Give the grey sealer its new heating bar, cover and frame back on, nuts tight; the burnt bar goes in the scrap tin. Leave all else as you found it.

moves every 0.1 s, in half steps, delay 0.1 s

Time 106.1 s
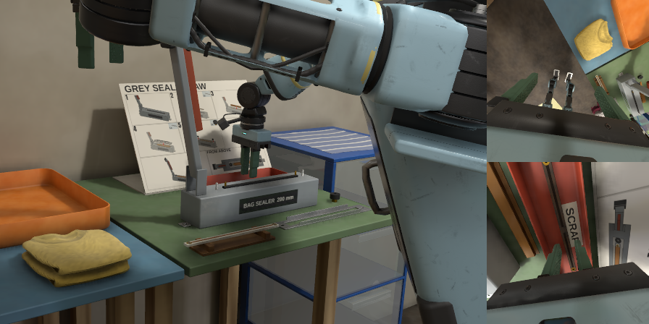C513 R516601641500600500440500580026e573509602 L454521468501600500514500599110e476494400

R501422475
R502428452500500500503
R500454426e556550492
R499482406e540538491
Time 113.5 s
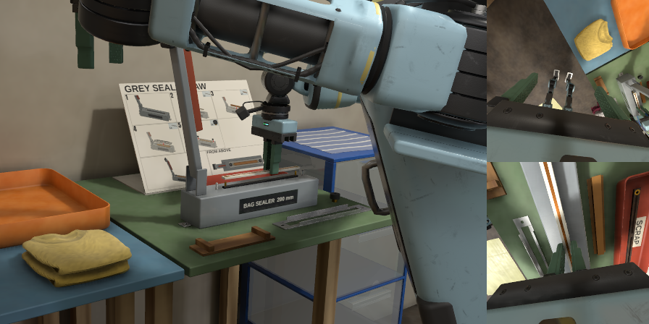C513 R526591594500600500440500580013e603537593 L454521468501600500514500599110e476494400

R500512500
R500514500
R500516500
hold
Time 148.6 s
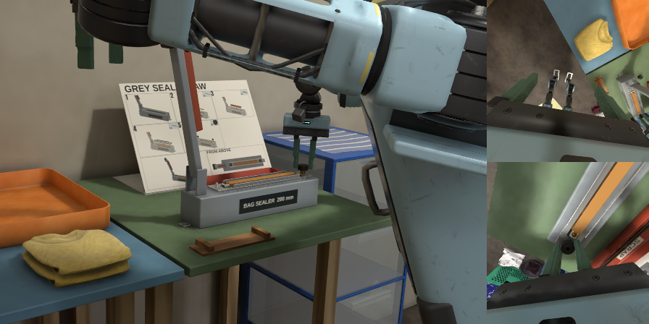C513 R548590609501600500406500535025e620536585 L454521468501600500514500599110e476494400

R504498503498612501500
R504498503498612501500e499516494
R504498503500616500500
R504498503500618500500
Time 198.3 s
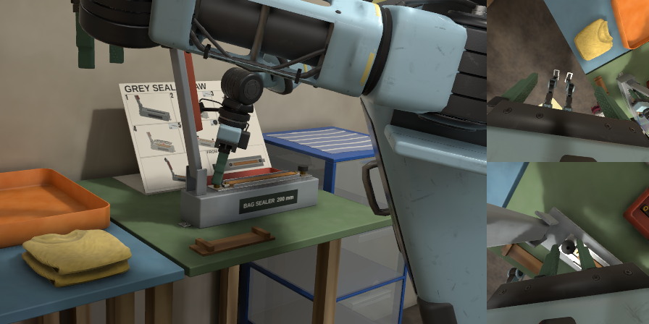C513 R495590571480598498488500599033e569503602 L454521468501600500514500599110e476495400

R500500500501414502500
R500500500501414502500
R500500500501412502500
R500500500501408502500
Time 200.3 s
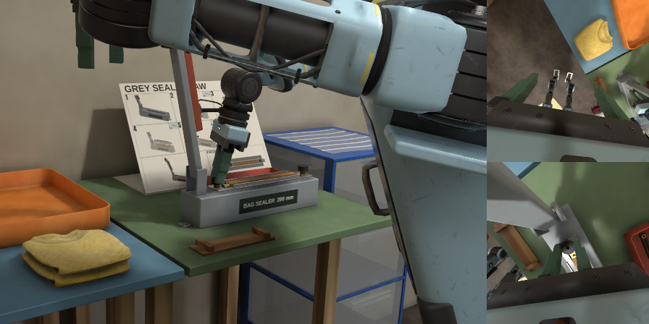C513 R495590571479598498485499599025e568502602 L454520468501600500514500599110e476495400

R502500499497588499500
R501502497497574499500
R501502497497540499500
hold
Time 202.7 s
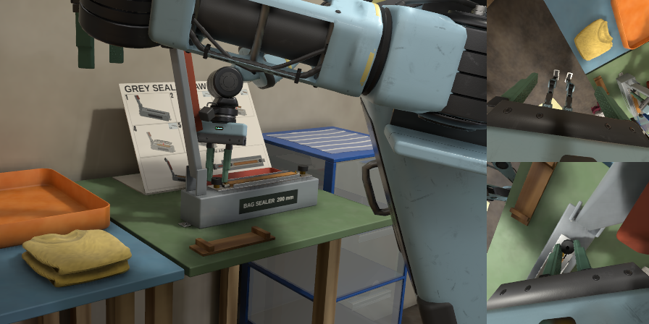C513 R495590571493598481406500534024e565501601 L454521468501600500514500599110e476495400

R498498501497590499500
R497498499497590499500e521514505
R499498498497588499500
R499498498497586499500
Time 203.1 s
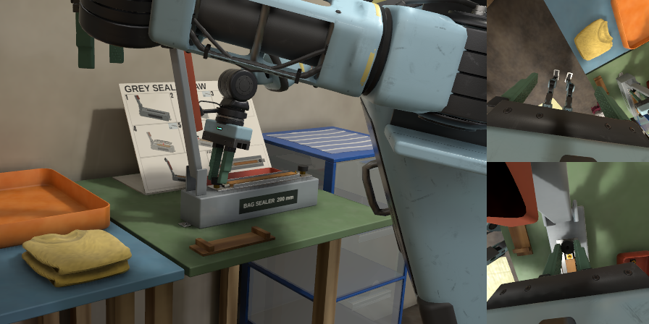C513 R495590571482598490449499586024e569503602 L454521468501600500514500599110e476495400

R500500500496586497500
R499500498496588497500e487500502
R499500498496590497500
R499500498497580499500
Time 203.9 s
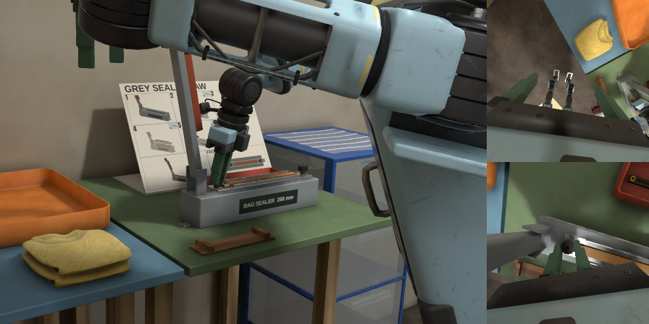C513 R494590571480598508535499594032e565501601 L454521468501600500514500599110e476495400

R503500501500416500500
R500500500500414500500
R500500500500414500500
R500500500501414502500
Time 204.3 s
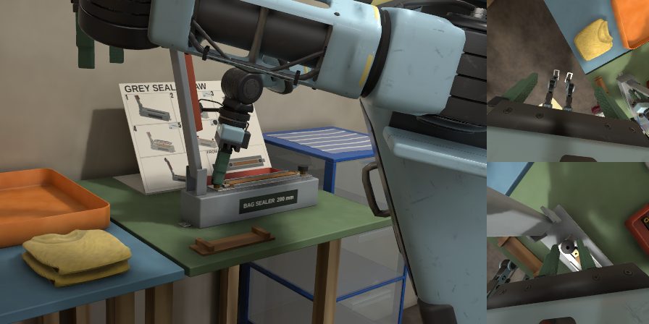C513 R495590571480598494473500596034e569503602 L454521468501600500514500599110e476495400

R500502500501414502500
R500500500501412502500
R500500500501412502500
R500500500501410502500
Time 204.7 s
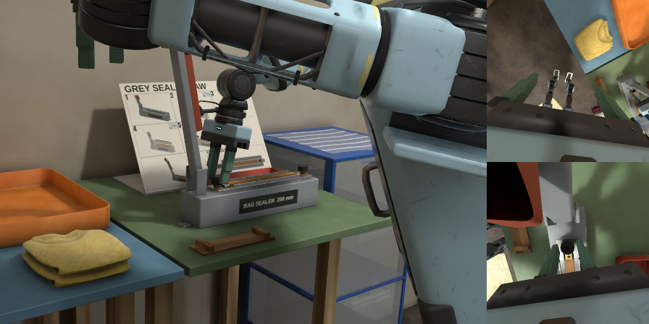C513 R495590571488598483420500560034e566501601 L454521468501600500514500599110e476495400

R498500501501404502500e462490497
R500500500503402501485
R500502500501426502500
R500502500500464500500
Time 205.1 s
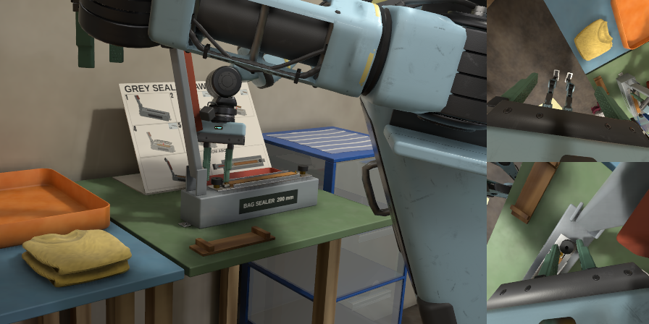C513 R495590571502598479400500494026e558499600 L454520468501600500514500599110e476495400

R498502501500518500500
R498500501500568500500
R498500501500592500500
R498500501500596500500
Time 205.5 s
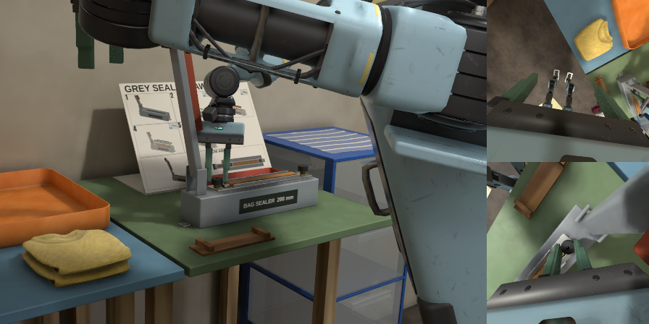C513 R495590571497598479402500518025e563500601 L454521468501600500514500599110e476495400

R498500501499594498500
R498500501499590498500
R498500501497588499500
R500500500497588499500
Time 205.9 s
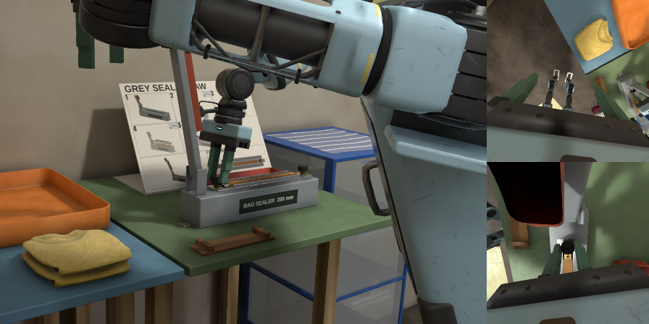C513 R495590571484598487436500577025e568502602 L454521468501600500514500599110e476495400

R500500500497588499500e504506503
R500500500496590497500e495506503
R500502500496590497500e487504502
R502502499497588499500
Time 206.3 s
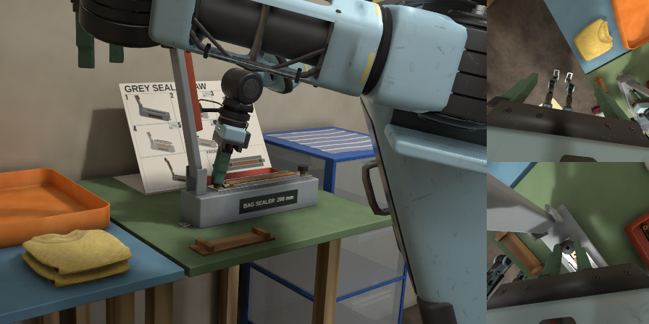C513 R495590571479598500497499600025e567502602 L454521468501600500514500599110e476495400

R502502499497580499500
R501502497497550499500
hold
R501502497497504499504
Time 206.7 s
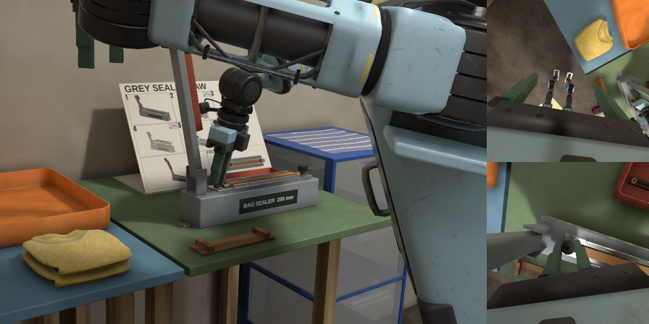C513 R494590572481598509541499591025e564500601 L454521468501600500514500599110e476495400

hold
hold
hold
R500500500500500500500
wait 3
R500500500500500500510
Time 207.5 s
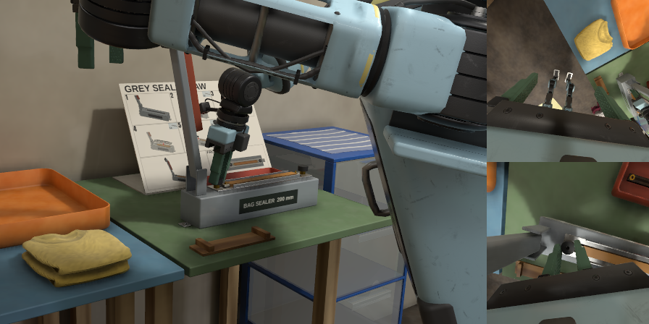C513 R494590572481598509542500591025e564500601 L454521468501600500514500599110e476495400

R500500500500500500508
hold
hold
R500500500500496500500
R499500498500466500500e512500501
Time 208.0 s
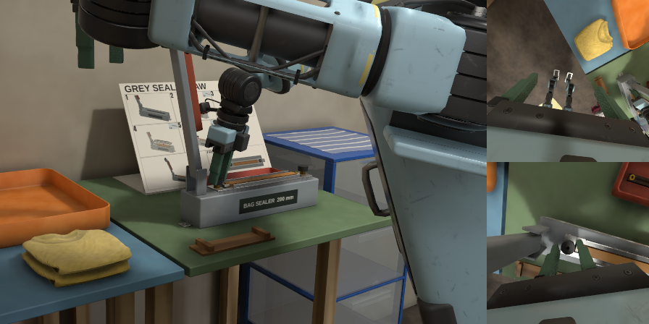C513 R494590572481598509542500591033e564500601 L454521468501600500514500599110e476495400

R501500497500432500500
R502500499498416501500
R501500502499412503500
R498500501501412502500
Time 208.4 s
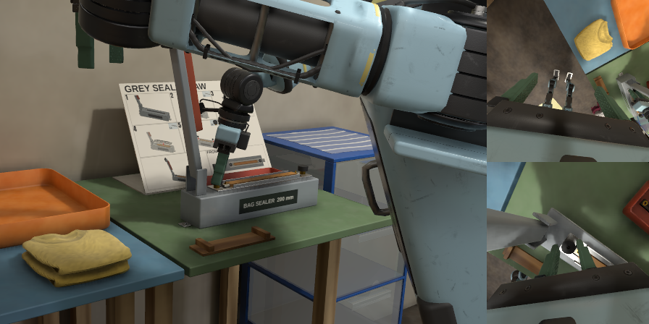C513 R495590571480598498493501600033e569503602 L454521468501600500514500599110e476495400

R498500501503414501500
R500500500503414501500
R500500500501412502500
R500500500501410502500
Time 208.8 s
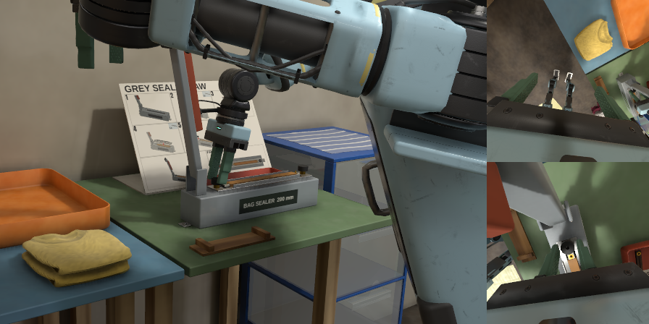C513 R495590571485598486433500574033e567501601 L454521468501600500514500599110e476495400

R500500500501408502500
R500500500501404502500
R500502500501422502500
R500502500500460500500
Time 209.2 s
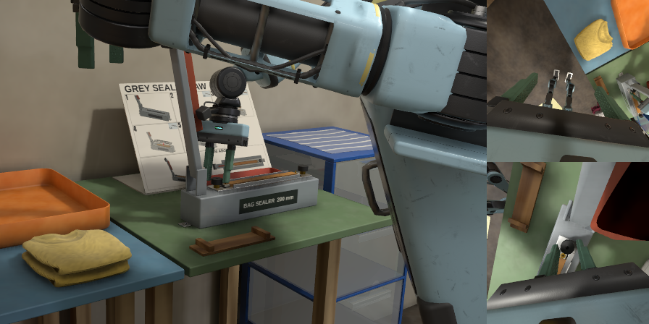C513 R495590571497598479401500515033e560498600 L454521468501600500514500599110e476495400

R500500500500488500480
hold
hold
hold
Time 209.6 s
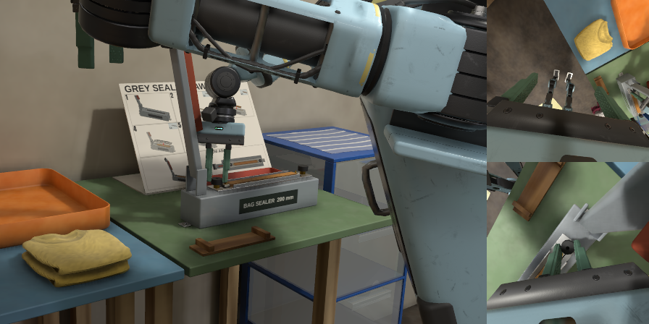C513 R495590571499598479400500504024e560498600 L454521468501600500514500599110e476495400

R498500501500516500500
R498500501500550500500
R498500501500576500500
R498498501499584498500e532514506
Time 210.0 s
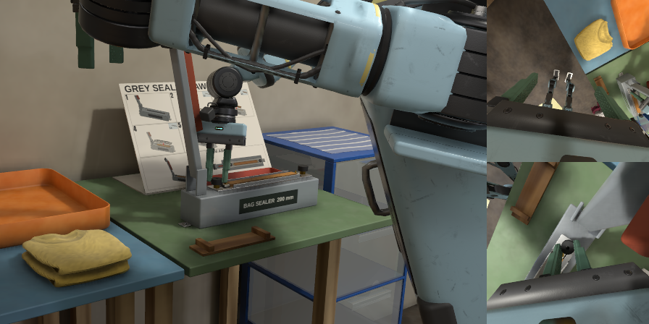C513 R495590571494598480404500527023e563499601 L454521468501600500514500599110e476495400

R498498501499576498500
R498498501499558498500
R498498501497536499500
R498498501498518501500
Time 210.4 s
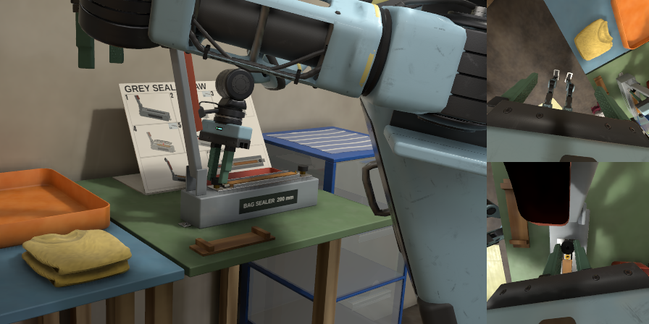C513 R495591571486598485426500568023e567501601 L454520468501600500514500599110e476495400

hold
hold
R498498501500504500515
hold
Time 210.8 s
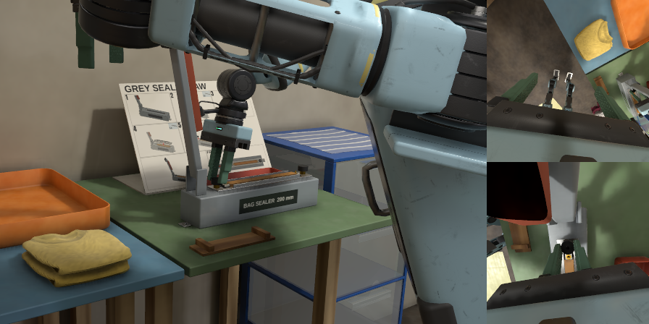C513 R495591571485598485429500570023e567501601 L454521468501600500514500599110e476495400

hold
hold
R502500499
R502488499
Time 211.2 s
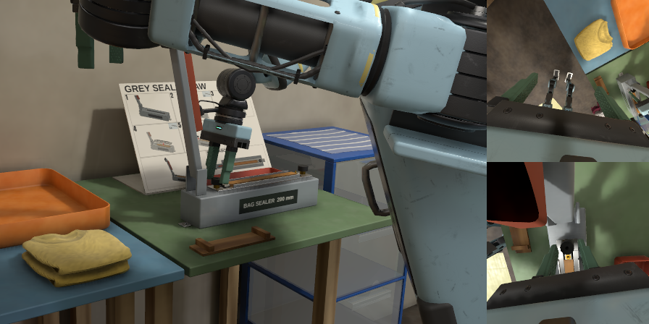C513 R495590571485598486430500571038e568501602 L454521468501600500514500599110e476495400

R504474503
R522468516501494497500
R545470531503486496500
R558482540504480495500e591628494
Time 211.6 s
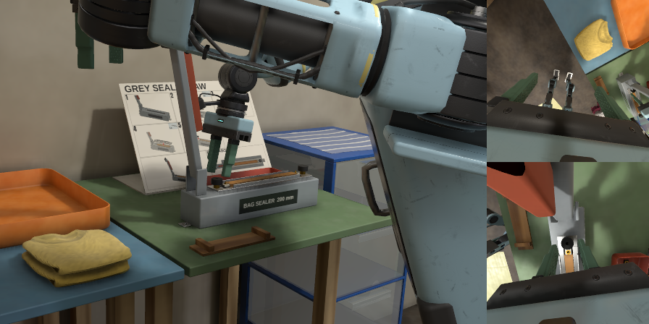C513 R498585574486598486428500569038e579511602 L454521468501600500514500599110e476495400

R566496545507476496500e582622481
R574502552509476495500
R583504557510476493500
R585504560510474493500
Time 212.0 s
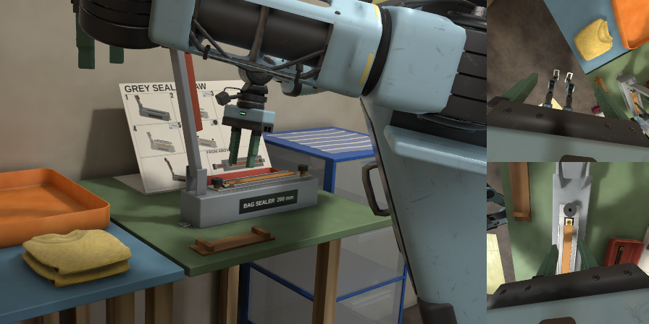C513 R512583584491599488417499556038e596534597 L454521468501600500514500599110e476495400

R585504562510472493500
R585504562511472495500
R585502560511474495500
R582502559511474495500e556508469
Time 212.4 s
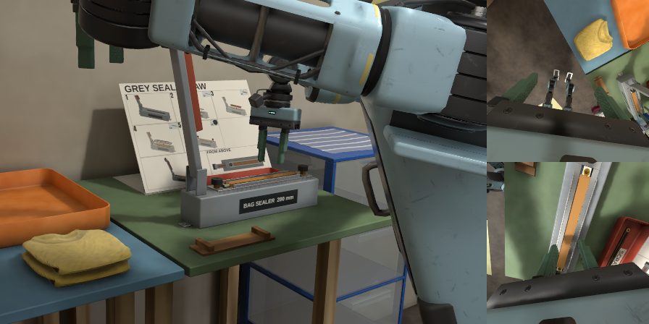C513 R530584597497600493408500538038e609542589 L454521468501600500514500599110e476495400

R577502555512474496500e551498472
R564502546510480497500e545490477
R544500534505486497500e532480488
R525500519504492498500e518482495
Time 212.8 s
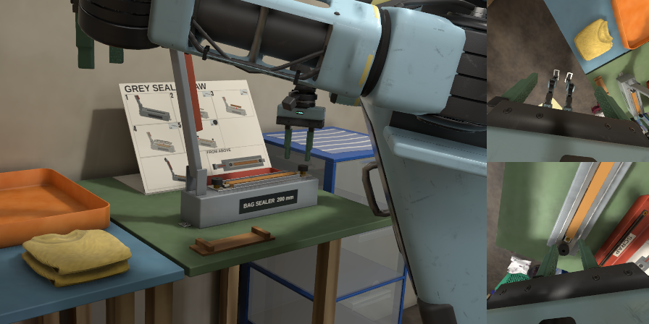C513 R545584608499600499403500522038e618540585 L454520468501600500514500599110e476495400

Re511486499
hold
R500500500
hold
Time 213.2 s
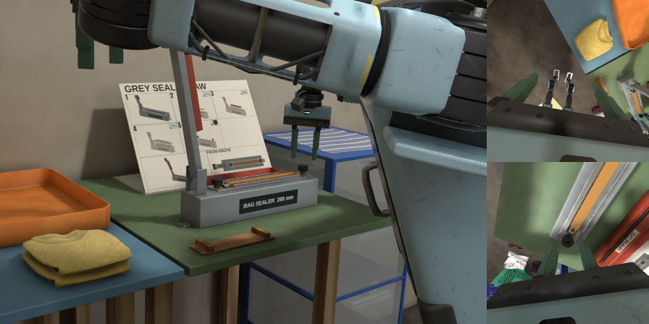C513 R548584609500600500402500520038e620538584 L454521468501600500514500599110e476495400

R500508500
R500522500500504500500
R500530500500506500500
R500528500
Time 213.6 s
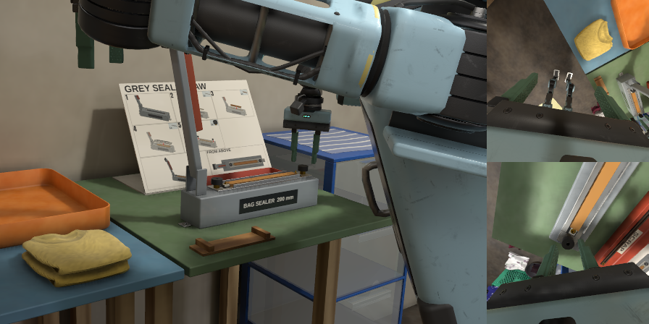C513 R548588609500600500403500522038e620539584 L454521468501600500514500599110e476495400

R499520498
hold
hold
R501500502500500500475
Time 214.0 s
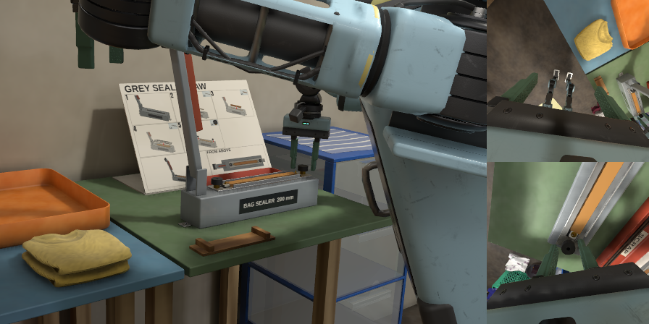C513 R548591609500600500403500523038e620540584 L454521468501600500514500599110e476495400

hold
R500500500
hold
hold
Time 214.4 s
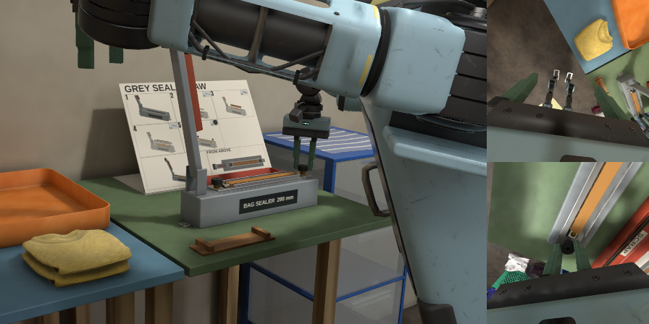C513 R548591609500600500403500523023e620540584 L454521468501600500514500599110e476495400

hold
R500500500500544500500
R502500499497586499500
R502500499497600499500
R502498499497602499500
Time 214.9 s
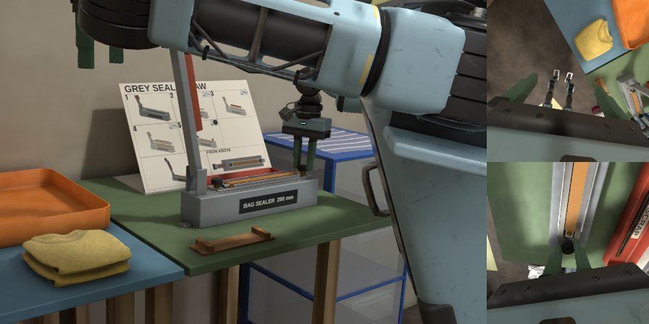C513 R547591609500600500425500567023e619543583 L454521468501600500514500599110e476495400

R502498499497604499500
R502498499498602501500e497504499
R502500499498600501500
R502500499496602502500e501494502
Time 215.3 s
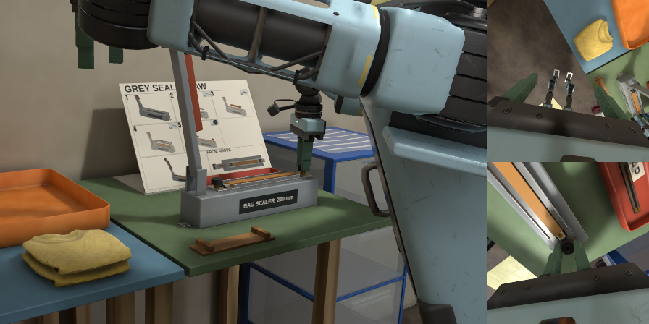C513 R547591609500600501492499600023e619546582 L454521468501600500514500599110e476495400

R502500499496604502500
R502500499496602500500e497504499
R502500499496602500500e503496501
R502498499496602502500
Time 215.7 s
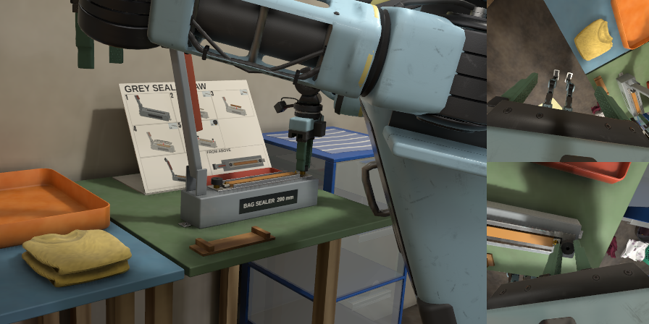C513 R547591609501600501564499577023e619546582 L454520468501600500514500599110e476495400

R502500499496602502500e501494502
R500498500496604502500
R502500499496604502500e501504497
R502500499496602502500e502498499
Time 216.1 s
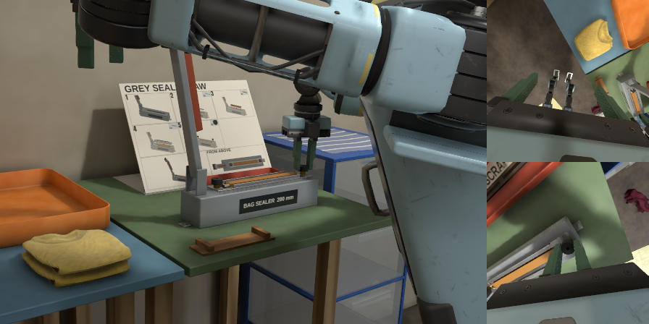C513 R547591609501600500599499511023e618546582 L454521468501600500514500599110e476495400

R502500499498604501500
R502500499498600501500e503496501
R502500499498576501500
R502500499498548501500e502500499
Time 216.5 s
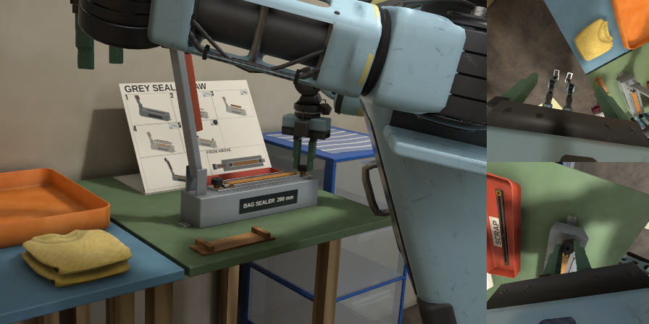C513 R547591609501600500585500447023e619545582 L454521468501600500514500599110e476495400

R502498499498524501500
hold
R503500501500506500500
hold
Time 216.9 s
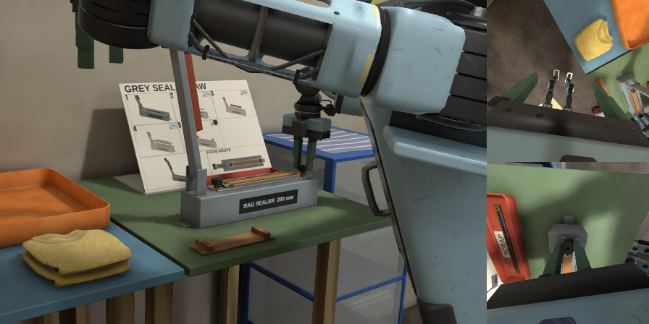C513 R547591609500600500580500440023e619546582 L454521468501600500514500599110e476495400

R503500501500504500515
hold
R500498500
hold
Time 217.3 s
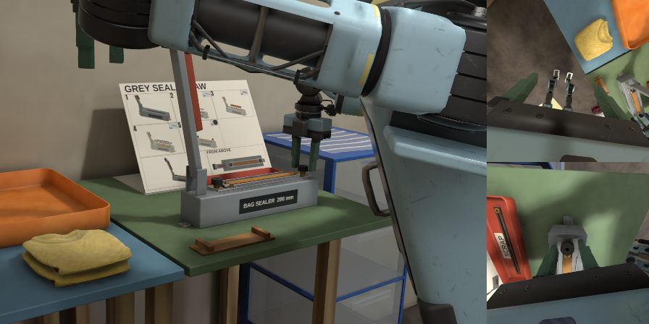C513 R548591609500600500579500438038e619546582 L454521468501600500514500599110e476495400

R497496499
R500484500
R500464500500500500540e503478510
R500442500504500503540e510454515
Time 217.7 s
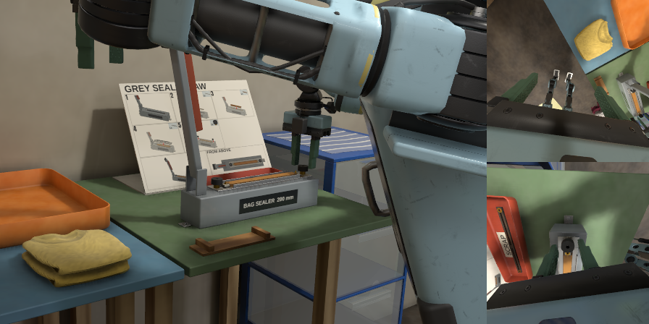C513 R548587609500600500578500438044e619544583 L454521468501600500514500599110e476495400

R498424501510500506536e513454512
R497414504517500512500e521464501
R494414505522500518500e521482492
R496434505522500518500e516498487
